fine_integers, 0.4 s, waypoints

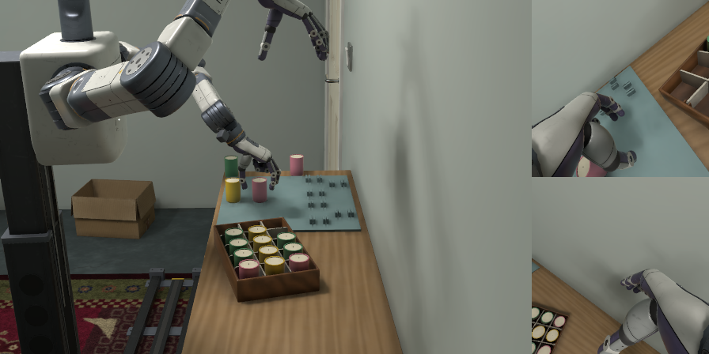R 519 -247 549, 0 0 -100, 100 0 0, 96, tips 15 -12 123, 21 106 124, 4 106 125, -13 107 122, -28 104 102. L 462 176 113, 0 0 -100, -100 7 0, 60, tips 14 -10 124, 24 -84 126, 6 -84 125, -10 -40 66, -22 -39 60. Base. Camera 393 -1598 786, 5 94 -34, 100 -6 -2
51918,-24681,54913,-22210,-22213,-12,9600,1495,-1205,12306,2111,10566,12424,395,10634,12532,-1255,10669,12162,-2813,10437,10222,46165,17619,11267,-21374,23000,-57,5981,1440,-953,12426,2363,-8424,12574,610,-8442,12539,-977,-4044,6552,-2156,-3879,5960,0,0,0

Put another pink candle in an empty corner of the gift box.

51918,-24682,54916,-22213,-22216,0,9600,1492,-1200,12307,2112,10562,12425,393,10631,12533,-1256,10666,12164,-2814,10435,10223,46996,30484,10180,-24667,19363,-29,5971,1448,-963,12429,2365,-8404,12573,608,-8460,12541,-977,-4052,6644,-2057,-3867,5972,0,8,0
